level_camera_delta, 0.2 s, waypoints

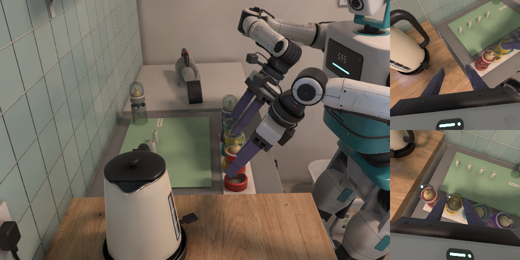R 92 527 1004, -58 81 -10, -18 0 98, 53. L 79 497 762, -51 82 25, 44 0 90, 67. Base. Camera 679, -2 47 88, 100 4 0

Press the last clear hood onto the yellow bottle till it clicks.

R500502500500500500514 L500500500
